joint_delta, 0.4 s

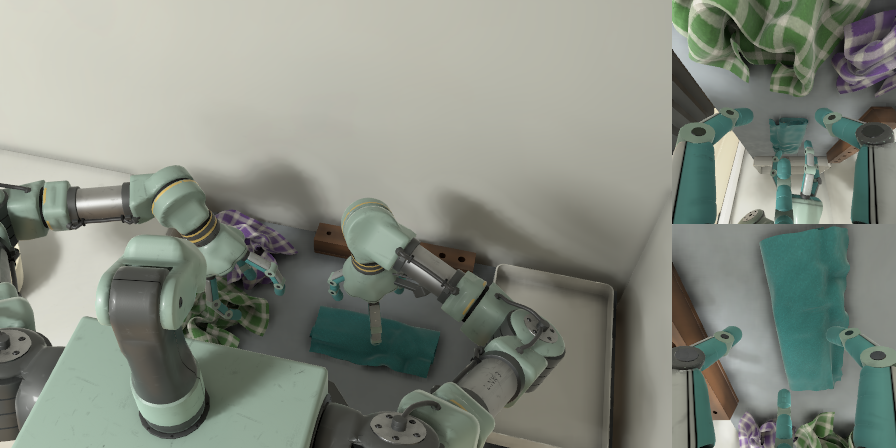R joints 58 27 -66 106 104 -129 -25, 483 -115 57, 10 -2 -99, -76 65 -9, 105, tips 0 -61 147, 52 31 147, -52 30 147. L joints 70 42 -82 114 -117 76 77, 439 79 97, 0 -47 -88, 86 44 -24, 79, tips 0 48 147, 41 -24 147, -42 -24 147. Torso joints 385. Camera -302 -239 1205, 63 15 -76, 24 -97 0

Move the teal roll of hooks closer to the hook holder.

R507498491468538511627504t500498500i502501500m498501500 L499500500500500499500501t500500500i501500500m500500500
